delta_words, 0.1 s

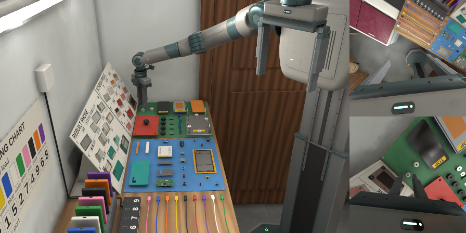R -193 799 1707, 0 100 0, 64 0 -77, 32. L 253 281 736, 0 100 0, -62 0 79, 128. Base. Camera 843, -1 46 89, 100 2 0

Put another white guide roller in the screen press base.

R right 1 down 9 near 1 tipaway 0 L right 0 tipaway 0 B500500500
